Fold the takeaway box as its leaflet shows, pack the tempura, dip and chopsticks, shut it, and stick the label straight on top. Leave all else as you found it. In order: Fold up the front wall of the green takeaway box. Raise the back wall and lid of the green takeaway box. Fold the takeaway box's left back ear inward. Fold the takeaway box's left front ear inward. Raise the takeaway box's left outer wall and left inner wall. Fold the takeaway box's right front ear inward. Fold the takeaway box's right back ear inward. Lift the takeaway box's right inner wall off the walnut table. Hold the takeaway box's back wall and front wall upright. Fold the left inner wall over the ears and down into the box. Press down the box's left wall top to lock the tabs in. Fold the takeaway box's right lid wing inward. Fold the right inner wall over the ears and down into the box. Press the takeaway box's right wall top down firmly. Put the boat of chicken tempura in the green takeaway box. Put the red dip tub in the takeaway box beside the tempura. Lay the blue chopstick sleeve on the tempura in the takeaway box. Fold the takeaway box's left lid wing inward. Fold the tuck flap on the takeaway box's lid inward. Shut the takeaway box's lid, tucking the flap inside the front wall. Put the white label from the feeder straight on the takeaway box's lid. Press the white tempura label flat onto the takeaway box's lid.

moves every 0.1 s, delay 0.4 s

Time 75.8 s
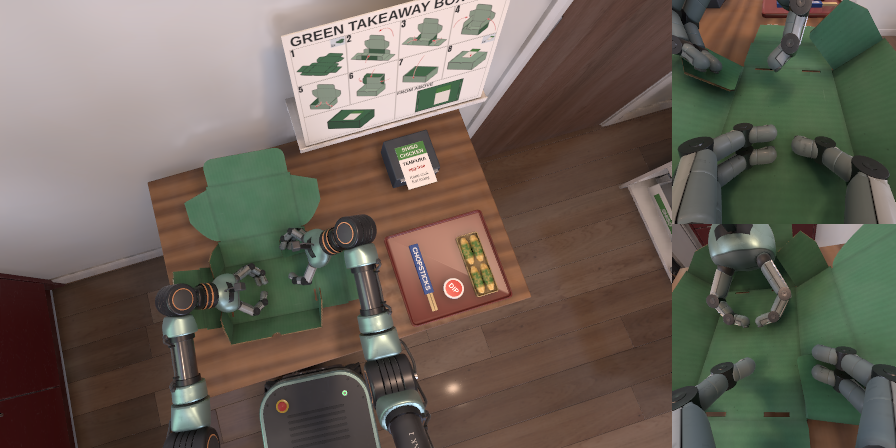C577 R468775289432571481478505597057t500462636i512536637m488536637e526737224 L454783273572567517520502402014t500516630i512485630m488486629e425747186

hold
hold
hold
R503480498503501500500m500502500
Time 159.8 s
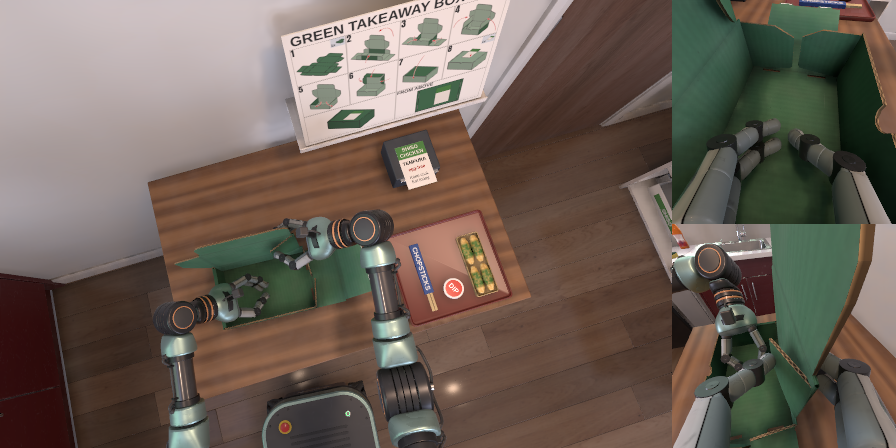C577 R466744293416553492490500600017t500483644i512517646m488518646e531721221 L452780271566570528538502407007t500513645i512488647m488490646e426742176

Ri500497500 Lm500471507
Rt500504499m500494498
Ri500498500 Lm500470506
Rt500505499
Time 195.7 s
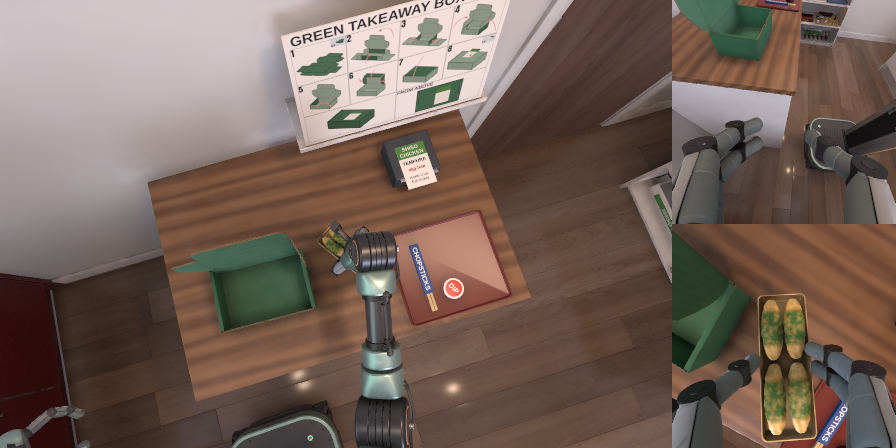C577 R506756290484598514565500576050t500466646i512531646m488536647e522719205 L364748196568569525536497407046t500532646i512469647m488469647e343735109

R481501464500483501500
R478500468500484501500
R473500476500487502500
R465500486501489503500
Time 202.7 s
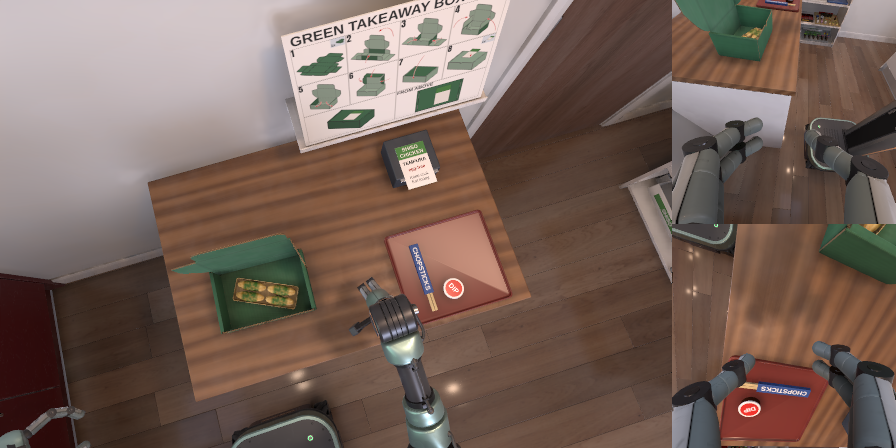C577 R526757263500599514440489580063t500459646i512539647m488540647e548729184 L364748196568569525536497407046t500532646i512469647m488469647e343735109

R547502503501491494500
R541506506501492495500
R534512513501494496500
R526517517
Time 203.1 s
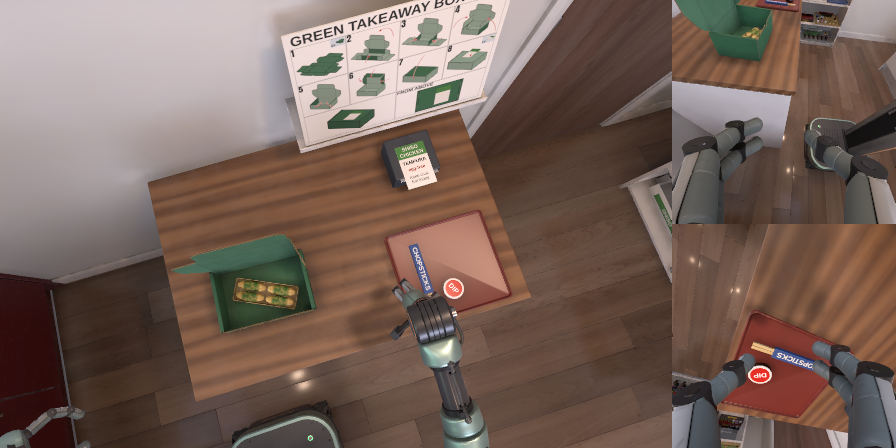C577 R547758264508598517428494569063t500459646i512539647m488540647e562721179 L364748196568569525536497407046t500532646i512469647m488469647e343735109

R514512512501499499500
R504503503
hold
hold
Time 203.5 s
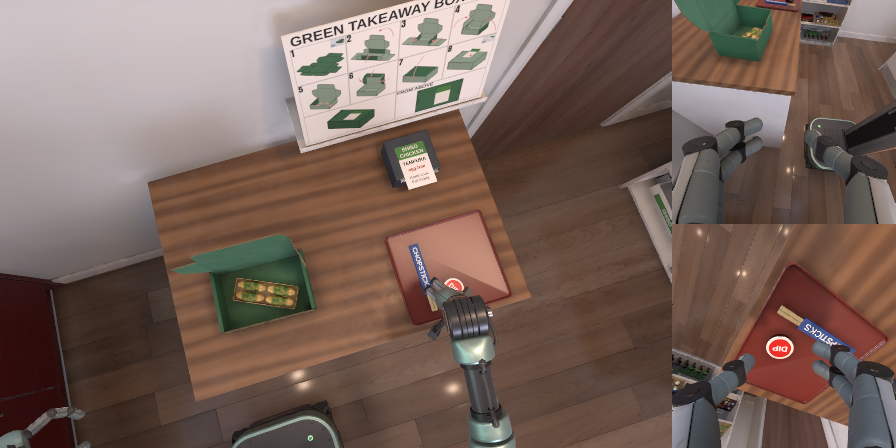C577 R566761267513597519420499560063t500459646i512539647m488540647e567715178 L365748196568569525536497407046t500532646i512469647m488469647e343735109

hold
hold
R498500499
hold
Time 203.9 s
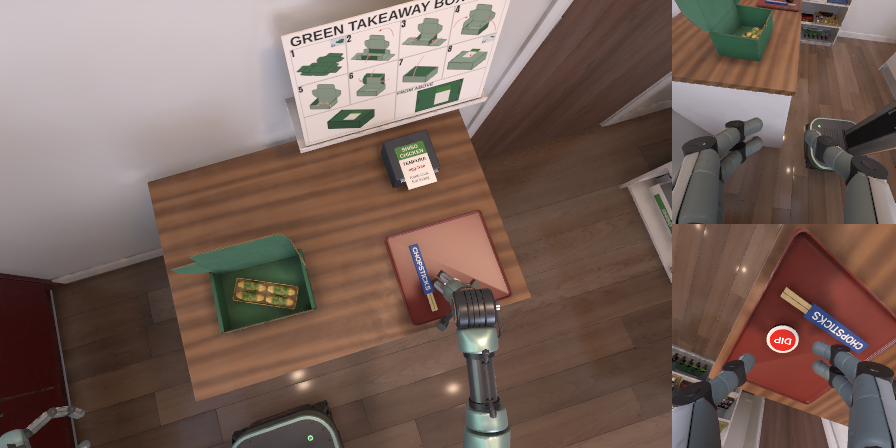C577 R570764271514597520419500559063t500459646i512539647m488540647e565717180 L365748196568569525536497407046t500532646i512469647m488469647e343735109

R499499499
hold
hold
R501511499
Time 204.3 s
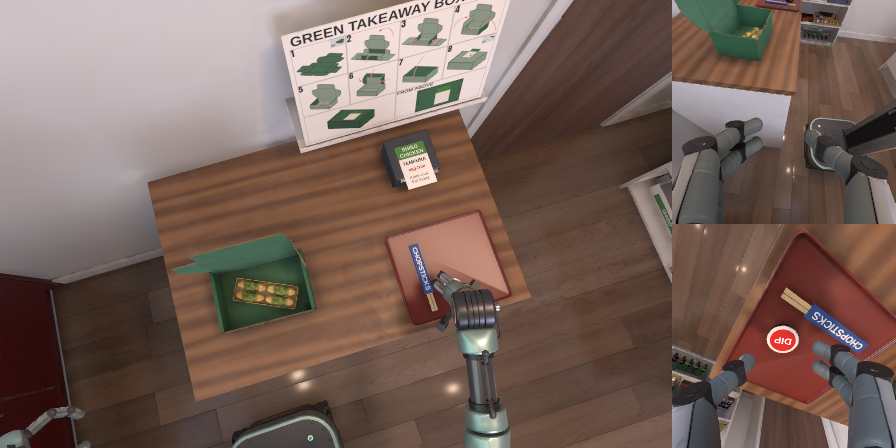C577 R569765271514597520419500559063t500459646i512539647m488540647e565717180 L365748196568569525536497407046t500532646i512469647m488469647e343735109

R502522500
R502526501
R503524502
R503519502
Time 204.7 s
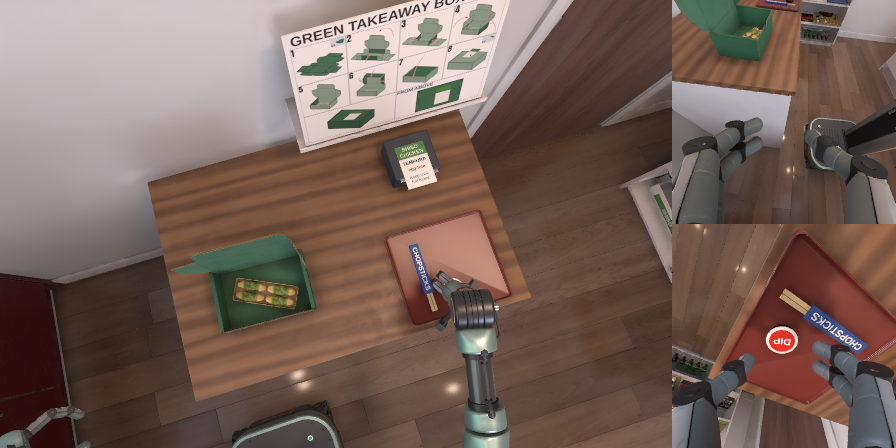C577 R569765271514597520419500559063t500459646i512539647m488540647e565717180 L365748196568569525536497407046t500532646i512469647m488469647e343735109

R502514502
R501508501
R500502499
hold
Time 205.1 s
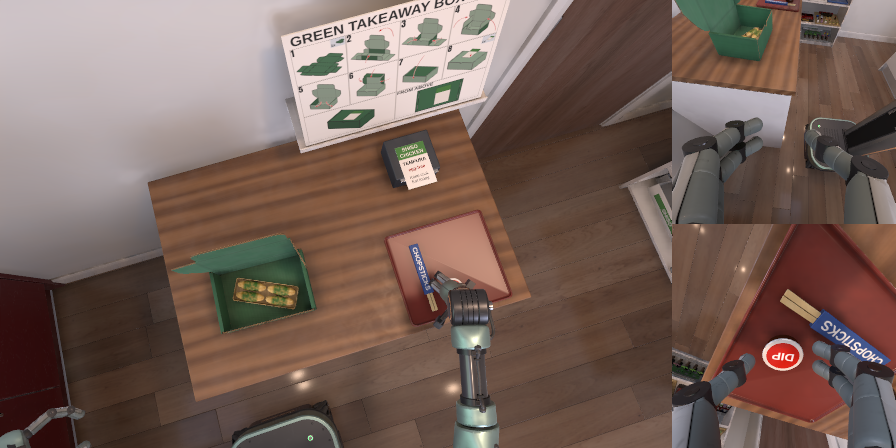C577 R570776272514597519419500559063t500459646i512539647m488540647e561721180 L365748196568569525536497407046t500532646i512469647m488469647e343735109

Rt500504500i500496500m500496500
Rt500505500i500495500m500495500
Rt500505500
Rt500505500i500495500m500495500
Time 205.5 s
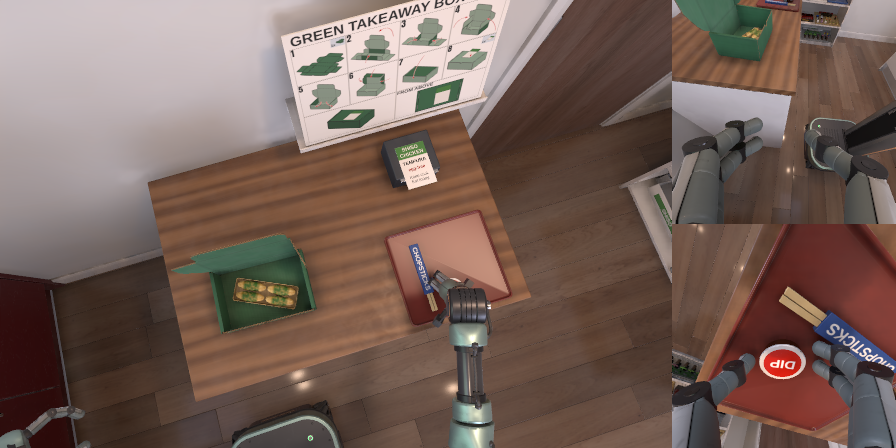C577 R571780272514597520419500559063t500459646i512539647m488540647e559723181 L365748196568569525536497407046t500532646i512469647m488469647e343735109

Rt500505500i500495500m500494500
Rt500505500i500494500
Rt500506500i500494500m500494500
Rt500501499i500494499m500499499
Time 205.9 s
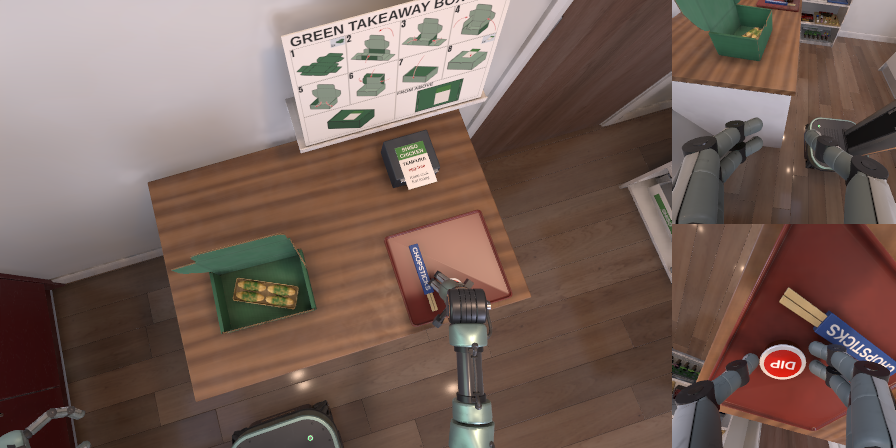C577 R571780272514597520419500559054t500464646i512535647m488535647e559723181 L364748196568569525536497407046t500532646i512469647m488469647e343735109

Ri500494499
Rt500503499i500498499m500497499
Rt500508499i500498500m500495499
Rt500512498i500496499m500492499
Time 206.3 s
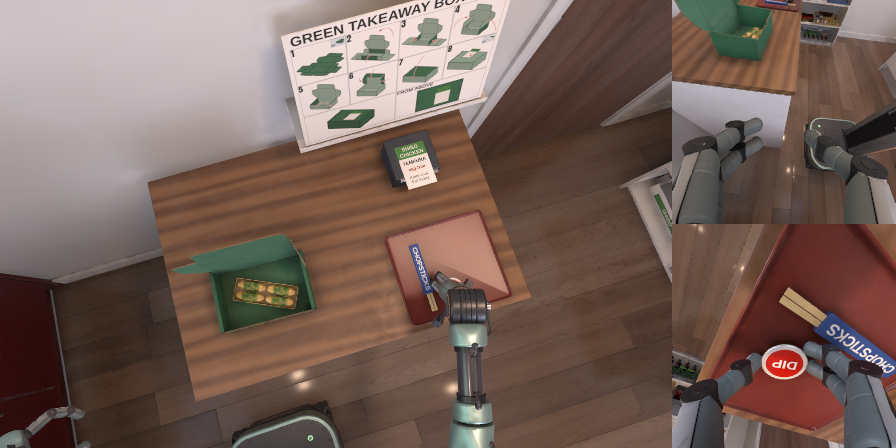C577 R571780272514597520419500559045t500468646i512529647m488532647e559723181 L364748196568569525536497407046t500532646i512469647m488469647e343735109

Rt500512498i500494499
Rt500510498m500491499
Rm500490498
hold
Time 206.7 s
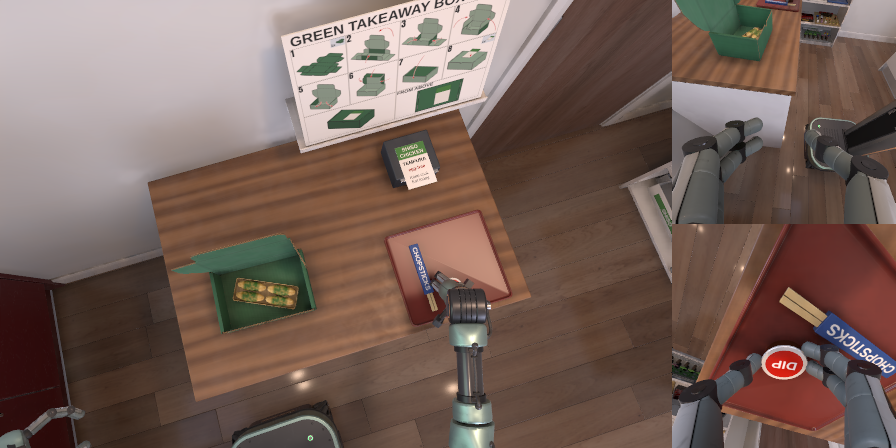C577 R571780272514597520419500559045t500468645i512527646m488532647e559723181 L365748196568569525536497407046t500532646i512469647m488469647e343735109

hold
R500493499
R499485499
R491474499
R482467497500499500500
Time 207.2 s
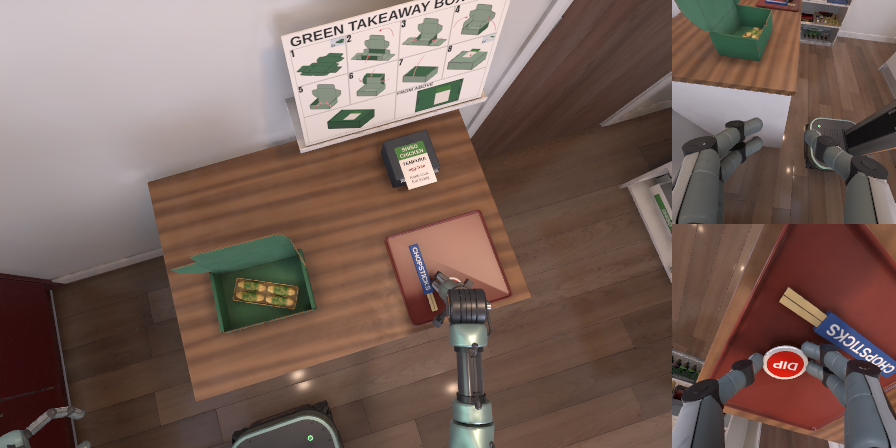C577 R571780272514597520419500559042t500470646i512527647m488532647e559723181 L365748196568569525536497407046t500532646i512469647m488469647e343735109

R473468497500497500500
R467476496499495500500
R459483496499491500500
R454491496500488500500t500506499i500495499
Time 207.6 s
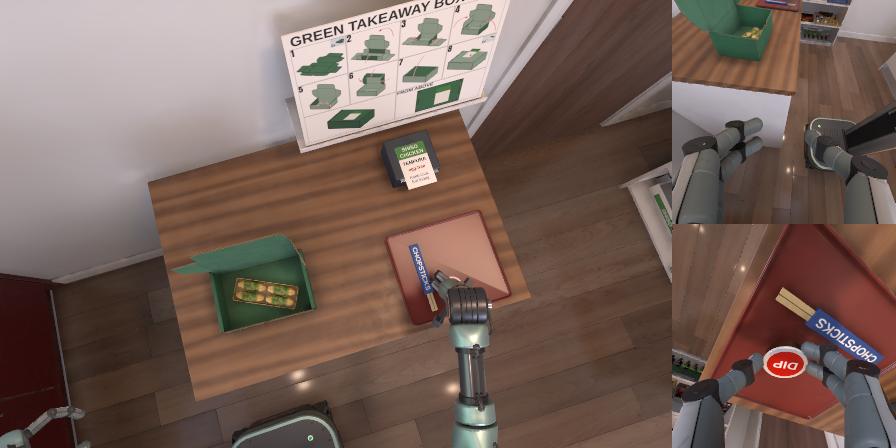C577 R568772272514597520419500559042t500470646i512527647m488532647e560721181 L365748196568569525536497407046t500532646i512469647m488469647e343735109

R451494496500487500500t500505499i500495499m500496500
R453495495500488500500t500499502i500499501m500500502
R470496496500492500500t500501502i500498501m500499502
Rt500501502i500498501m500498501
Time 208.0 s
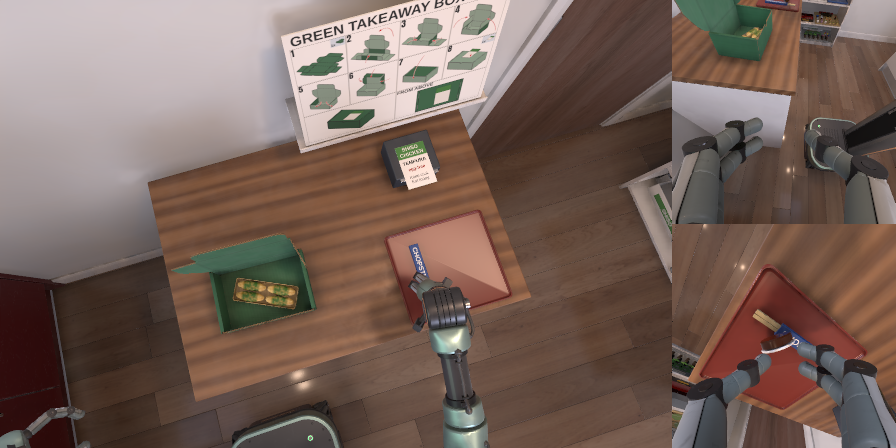C577 R553763271512597520413500550027t500478644i512522646m488523645e559722182 L364748196568569525536497407046t500532646i512469647m488469647e343735109

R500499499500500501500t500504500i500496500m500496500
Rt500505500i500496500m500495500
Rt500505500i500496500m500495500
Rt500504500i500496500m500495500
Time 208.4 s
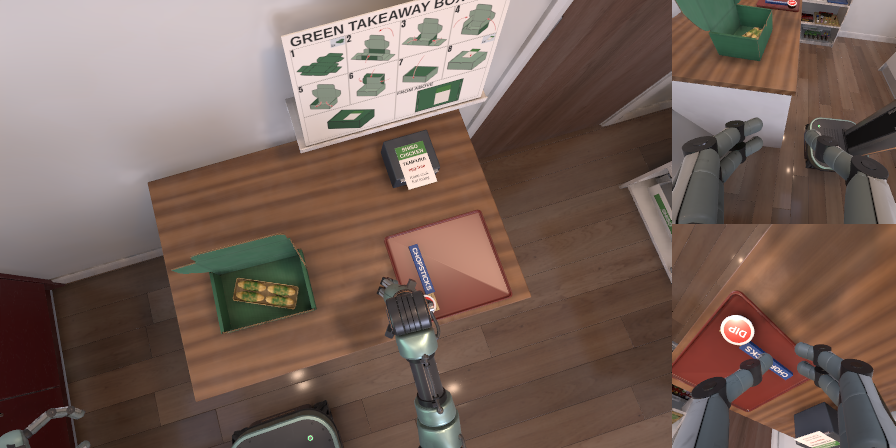C577 R536761270510597522407501537024t500479645i512520646m488522647e550729183 L364748196568569525536497407046t500532646i512469647m488469647e343735109

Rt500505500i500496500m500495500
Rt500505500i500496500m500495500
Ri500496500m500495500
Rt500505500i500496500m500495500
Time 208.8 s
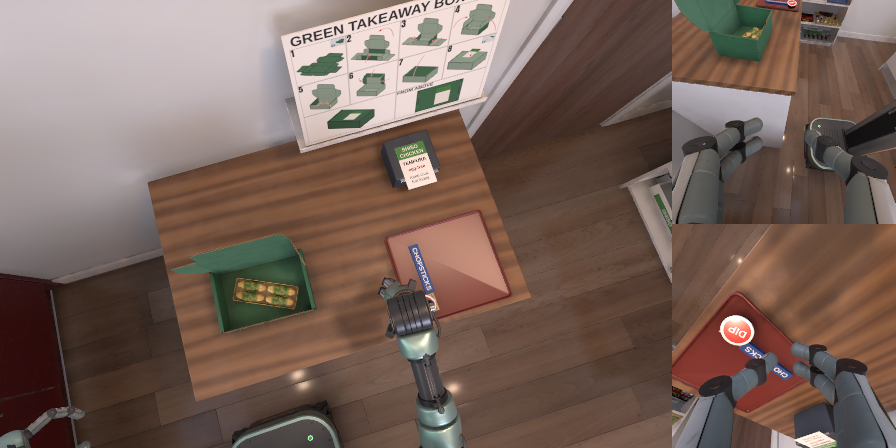C577 R537762270509597522407500537014t500485645i512515646m488517647e550728183 L365748196568569525536497407046t500532646i512469647m488469647e343735109

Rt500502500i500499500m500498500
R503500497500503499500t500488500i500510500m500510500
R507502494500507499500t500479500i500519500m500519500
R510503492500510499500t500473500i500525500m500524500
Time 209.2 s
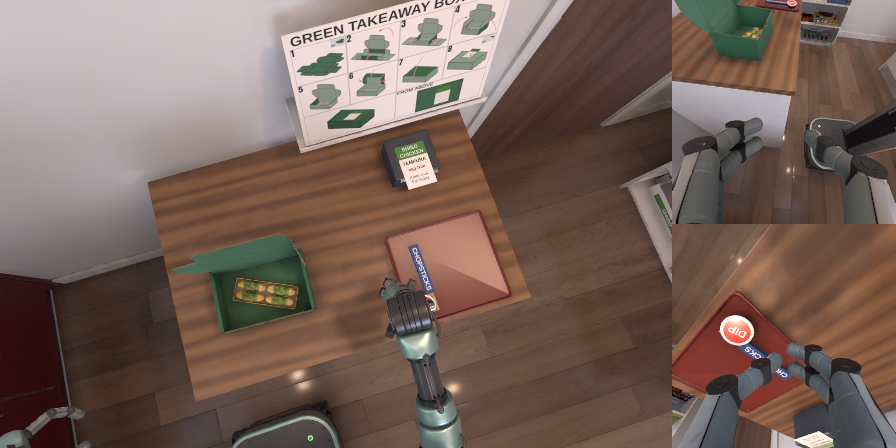C577 R537761270509597522407500537004t500490645i512511646m488511647e550728183 L364748196568569525536497407046t500532646i512469647m488469647e343735109

R511503492500511498500t500478500i500522500m500521500
R511503492500511498500i500514500m500514500
R510503492500511498500
R510503492500511498500
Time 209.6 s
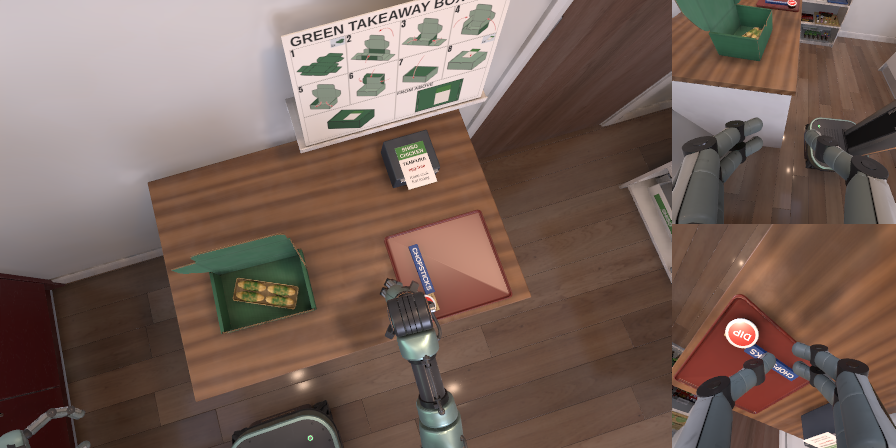C577 R539762269511597521410501544025t500478646i512521646m488521647e551728183 L364748196568569525536497407046t500532646i512469647m488469647e343735109

R510503493500511498500
R511504493500511498500
R511504492500511499500
R510503492500511499500
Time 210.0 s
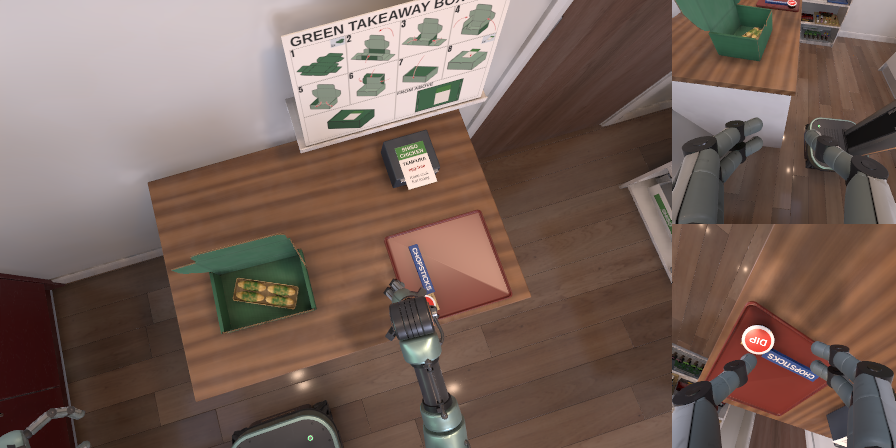C577 R543764266517597519419503558060t500461646i512538647m488538647e553728181 L364748196568569525536497407046t500532646i512469647m488469647e343735109

R510503492500511498500
R508502494500508498500
hold
R501499499500501500500
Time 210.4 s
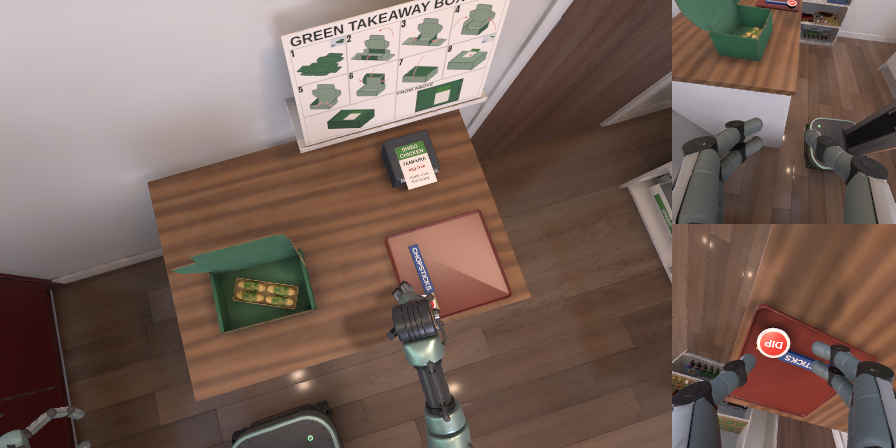C577 R548766263522596515430505571060t500460646i512538646m488538647e555728179 L364748196568569525536497407046t500532646i512469647m488469647e343735109

hold
hold
R501505499
R503515499499500499500
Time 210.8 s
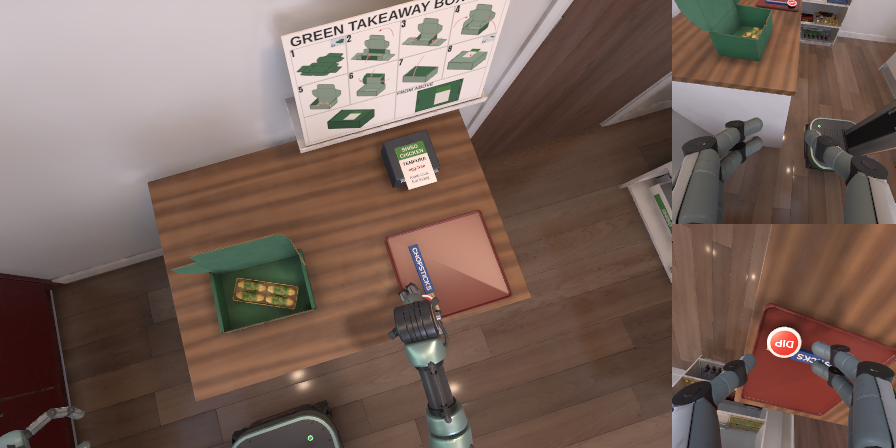C577 R551767261526596513436506577060t500460646i512538646m488538647e556728178 L364748196568569525536497407046t500532646i512469647m488469647e343735109

R504520500
R504519500
R503516500
R503514499500500499500
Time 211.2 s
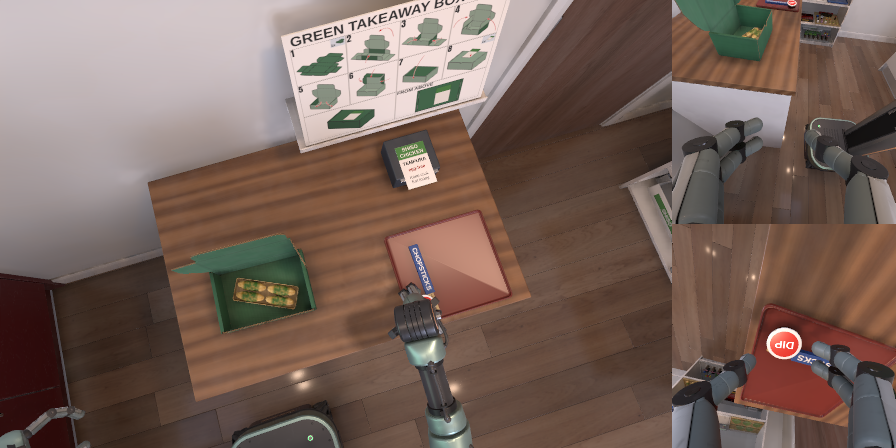C577 R551769261526596513437507577060t500460646i512538646m488538647e555728178 L364748196568569525536497407046t500532646i512469647m488469647e343735109

R502509499
R501503499
hold
Rt500505500i500495500m500495500
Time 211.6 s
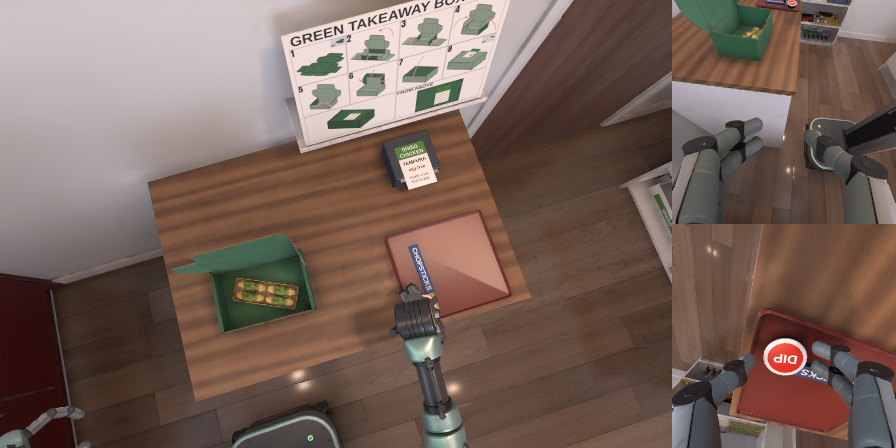C577 R553777262526596512437508577060t500460646i512538646m488538647e553731177 L364748196568569525536497407046t500532646i512469647m488469647e343735109

hold
Rt500505500m500495500
Rt500505500i500495500m500495500
Rt500505500i500495500m500495500
Rt500505500i500495500m500495500
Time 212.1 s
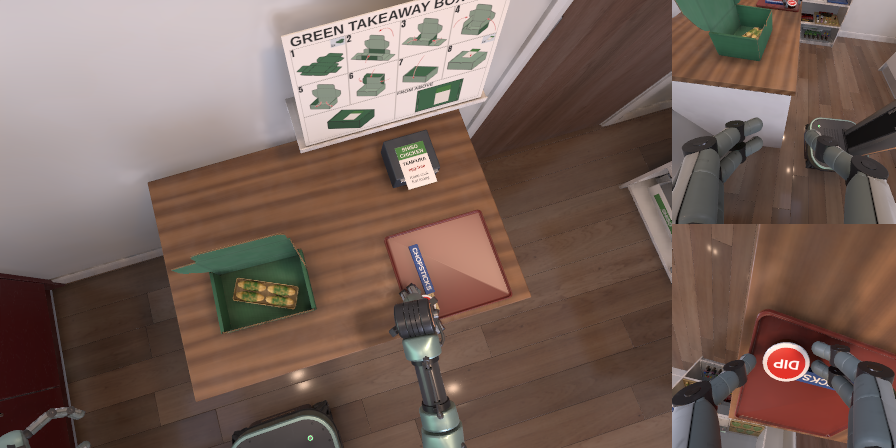C577 R553779262527596512437508577059t500461646i512538646m488538647e552732177 L364748196568569525536497407046t500532646i512469647m488469647e343735109

Rt500500499i500495500m500499500
Rt500499500i500495500
Ri500495500m500500499
Rt500505500i500499500m500497499
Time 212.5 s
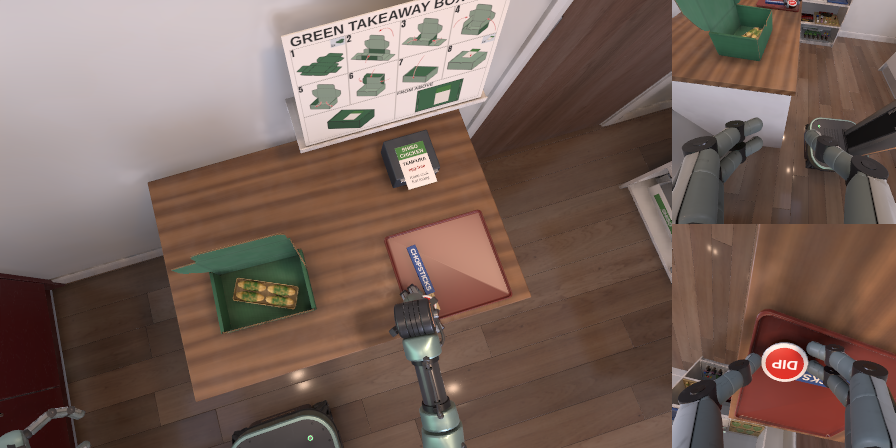C577 R553779262527596512437508577048t500467646i512532647m488532647e552732177 L364748196568569525536497407046t500532646i512469647m488469647e343735109

Rt500510498i500498499m500494499
Rt500513497i500496498m500492498
Ri500494498m500491498
Ri500493499
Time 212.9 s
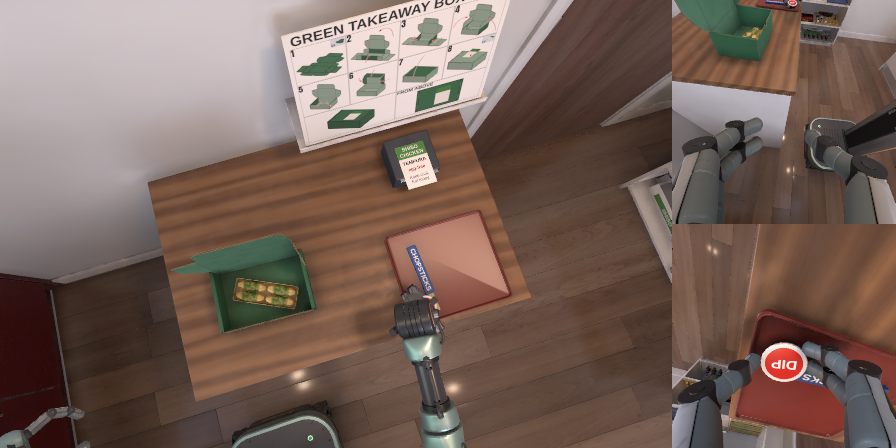C577 R553779262527596512437508577047t500466646i512527647m488532647e552732177 L364748196568569525536497407046t500532646i512469647m488469647e343735109

Rm500490498
hold
hold
hold
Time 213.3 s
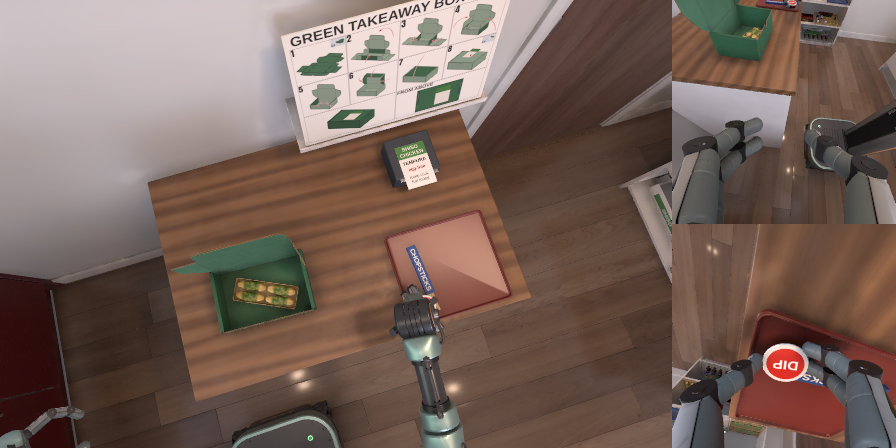C577 R553779262527596512437508577043t500469645i512527646m488531646e552732177 L364748196568569525536497407046t500532646i512469647m488469647e343735109

hold
hold
R501498499
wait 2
Rt500509498m500491499
Rt500504499i500497499m500496499
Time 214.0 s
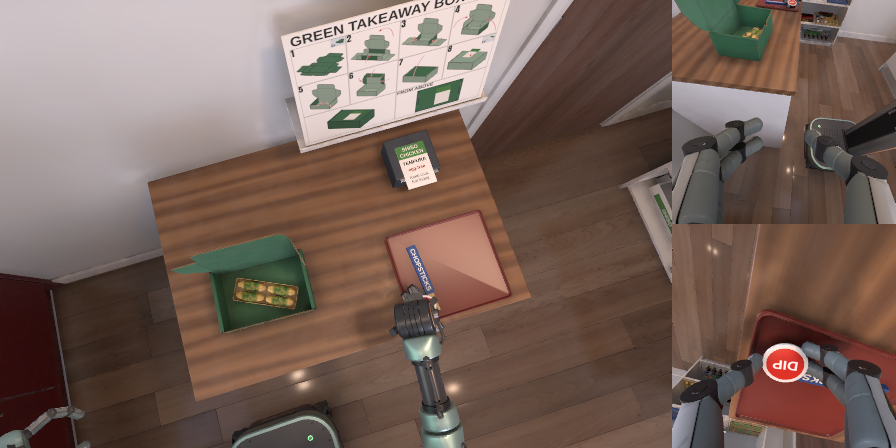C577 R553779262527596512437508577042t500469645i512527646m488531646e552732177 L364748196568569525536497407046t500532646i512469647m488469647e343735109

Rt500499500i500501500m500501500
Rt500498500i500502500m500502500
Rt500498500i500503500m500503500
Rt500497500i500504500m500504500
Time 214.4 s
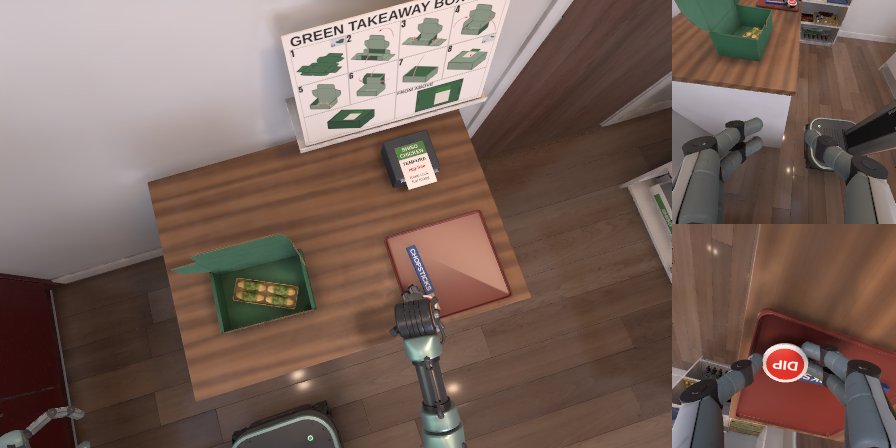C577 R553779262527596512437508577043t500469645i512527646m488531646e552732177 L364748196568569525536497407046t500532646i512469647m488469647e343735109

Rm500503500
Rm500501500
Ri500504500m500499500
R501500500m500499500
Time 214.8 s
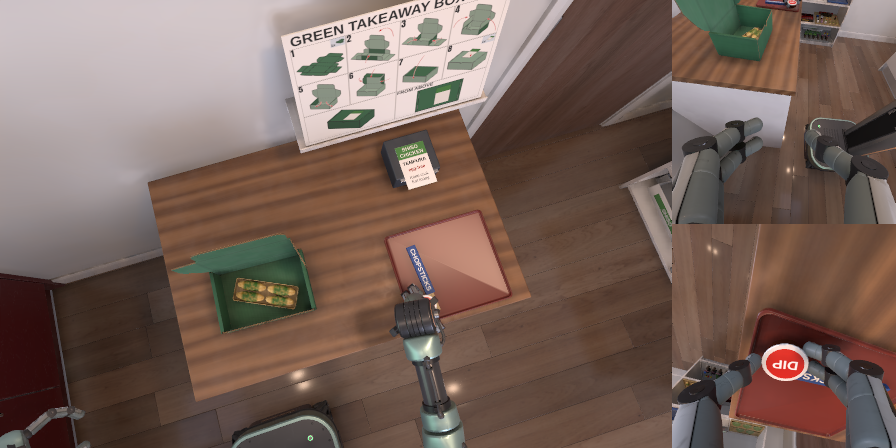C577 R553779262527596512437508577048t500467645i512529646m488534646e552732177 L364748196568569525536497407046t500532646i512469647m488469647e343735109

R503500502t500501500i500499500
R503500502t500505500i500495500m500495500
R502500500i500495500
Rt500505500i500495500m500495500
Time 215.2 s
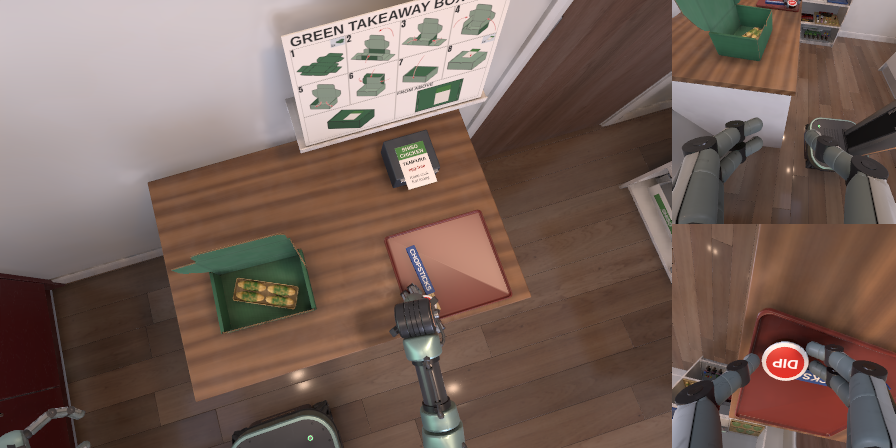C577 R553779262527596512437508577052t500465645i512533646m488535646e552732177 L364748196568569525536497407046t500532646i512469647m488469647e343735109

Rt500499500i500501500m500495500
Rt500501500i500499500m500499500
Rt500505499i500497499m500498499
Rt500510498i500494499m500496499
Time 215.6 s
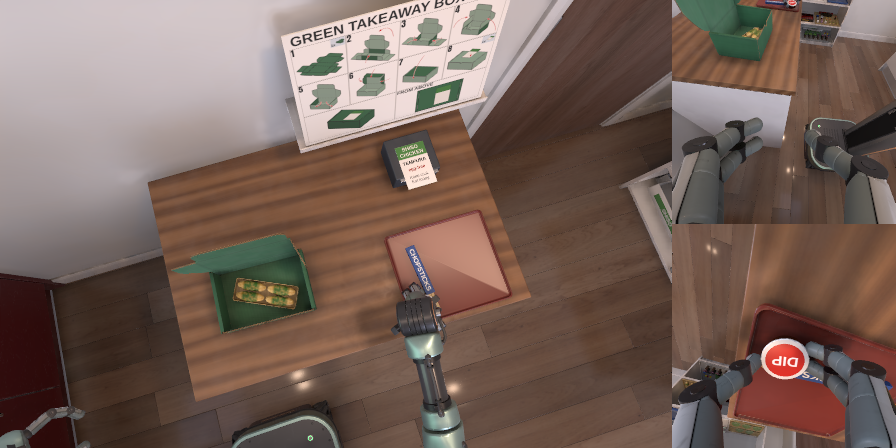C577 R554779263527596512437508577046t500468645i512531646m488532646e552731178 L364748196568569525536497407046t500532646i512469647m488469647e343735109

Rt500511498i500492499m500493499
Rm500493499
Ri500491499m500492499
Rt500509498
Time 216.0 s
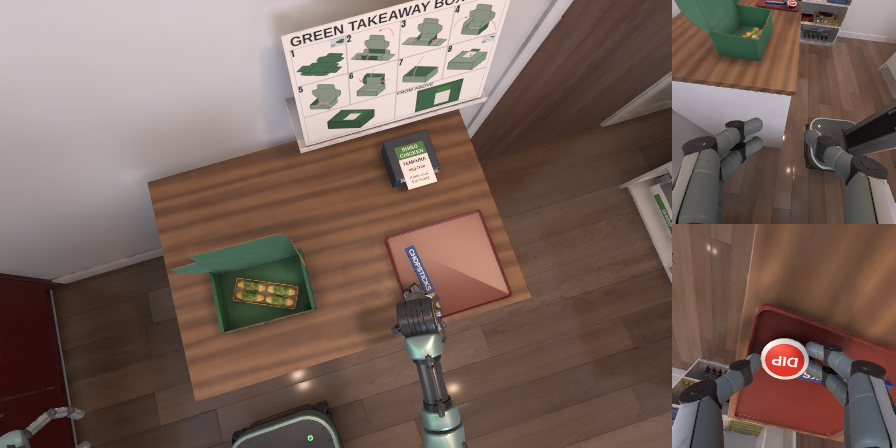C577 R554779263527596512437508577045t500468645i512530646m488530646e552731177 L364748196568569525536497407046t500532646i512469647m488469647e343735109

hold
hold
R500494499
R499489500500499500500
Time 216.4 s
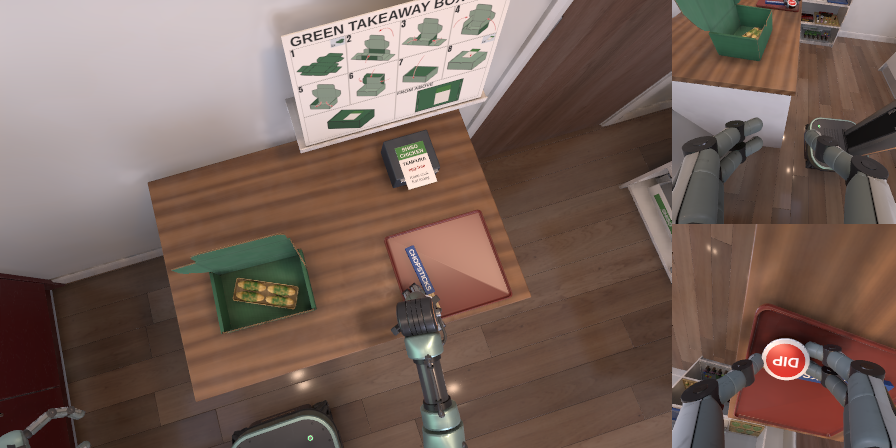C577 R554779263527596512437508577042t500470645i512529646m488529646e552731177 L364748196568569525536497407046t500532646i512469647m488469647e343735109

R491483504499495501500
R482479507498491502500
R475479509498489502500
R471482508498488502500
R467484506498487502500
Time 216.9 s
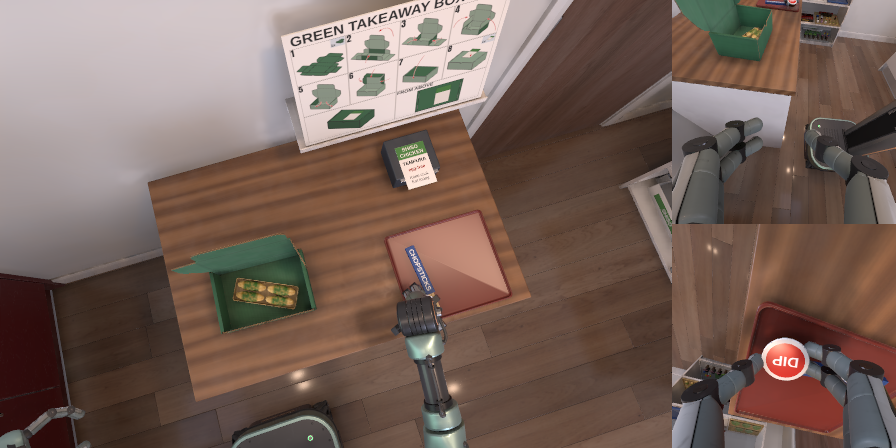C577 R554777263527596512436508576042t500470645i512529646m488529646e553731178 L365748196568569525536497407046t500532646i512469647m488469647e343735109

R464487505498486502500
R462489505499485502500
R461489505499485502500
R461489503498486502500
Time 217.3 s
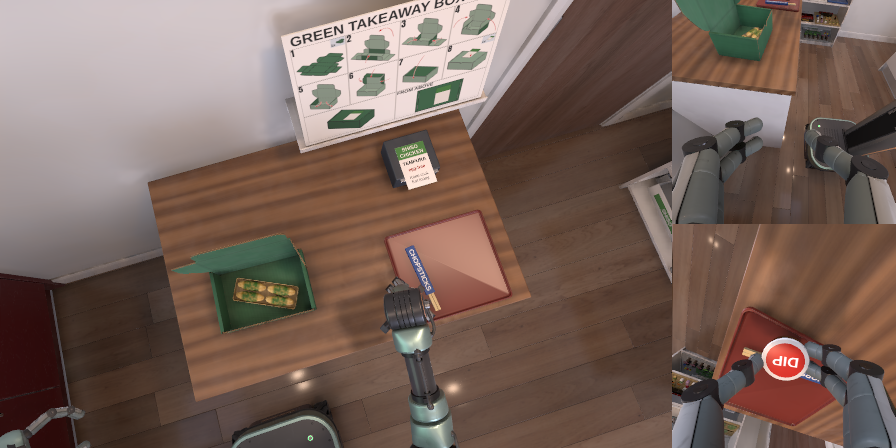C577 R542769267521597513424508564042t500470645i512529646m488529646e547731183 L364748196568569525536497407046t500532646i512469647m488469647e343735109

R460489502498486503500
R459490500499486503500
R460491498500487502500
R458492496500487502500
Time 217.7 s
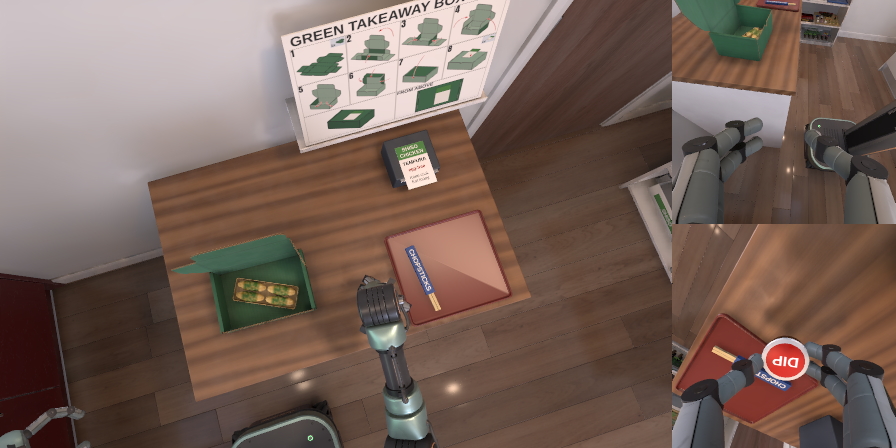C577 R525764269516598515411507546042t500470645i512529646m488529646e536734187 L364748196568569525536497407046t500532646i512469647m488469647e343735109

R458492495499487502500
R459493495500488502500
R458494496501488502500
R457497497501488501500
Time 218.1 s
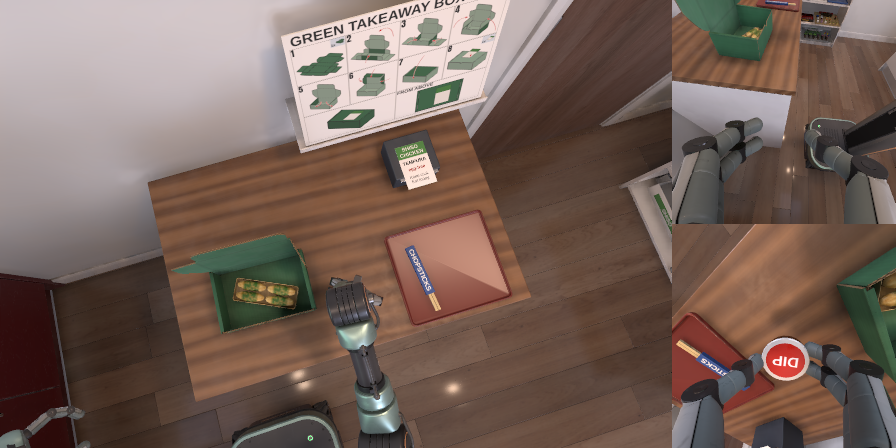C577 R507760270509598516404505526042t500470645i512529646m488529646e523735190 L364748196568569525536497407046t500532646i512469647m488469647e343735109

R458498499500488501500
R458499500500488502500
R460499502500489502500
R466500508500492501500
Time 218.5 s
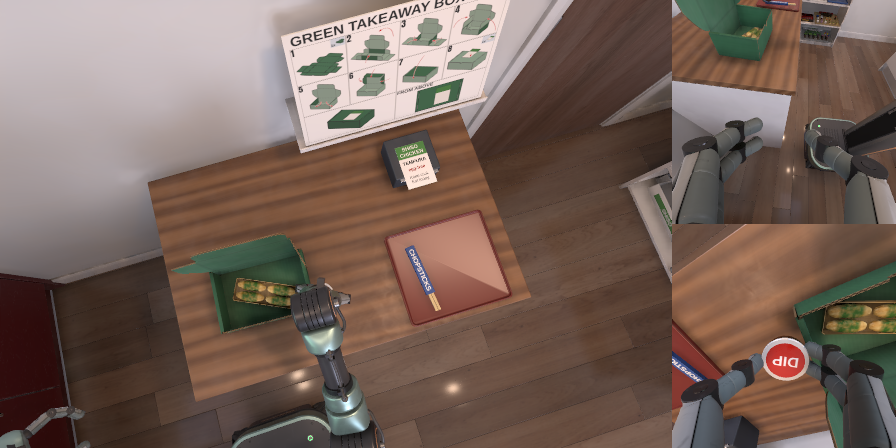C577 R489758268504598517400502508042t500470645i512529646m488529646e509737191 L364748196568569525536497407046t500532646i512469647m488469647e343735109

R473502514500494501500
R480504520
R485504523501499501500
R492502515
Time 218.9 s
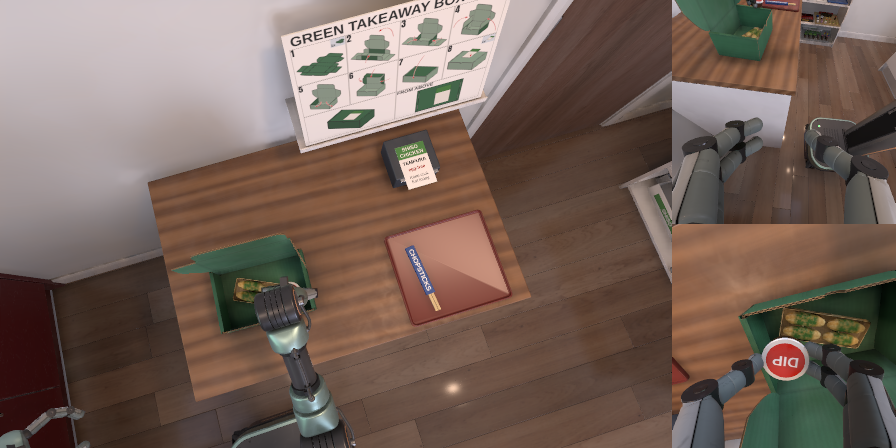C577 R470758269499599517400501491042t500470645i512529646m488529646e495735191 L364748196568569525536497407046t500532646i512469647m488469647e343735109

hold
hold
hold
hold
